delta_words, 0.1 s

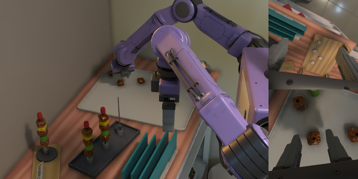R -85 1029 1646, -13 84 53, 97 0 23, 48. L 73 687 903, 0 100 0, -11 0 -99, 94. Base. Camera 1089, -1 56 83, 100 3 0

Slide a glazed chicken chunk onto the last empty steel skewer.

R left 3 down 19 away 5 L right 0
